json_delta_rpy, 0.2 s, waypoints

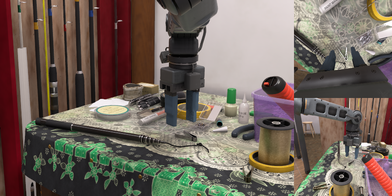R 613 421 45, 0 0 -100, 89 45 0, 49. Camera 367 -655 396, 15 95 -26, 99 -15 0

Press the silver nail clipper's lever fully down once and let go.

{"arm": {"position": {"x": -0.6, "y": -0.5, "z": -14.8}}}
